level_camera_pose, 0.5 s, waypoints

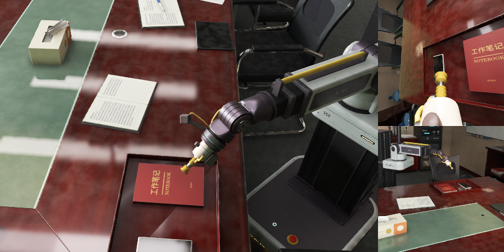R 35 812 661, -63 67 -39, -9 43 90, 40. Camera 1000, 4 70 71, 100 -6 0
R509703415437567461491543590040

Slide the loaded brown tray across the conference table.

done
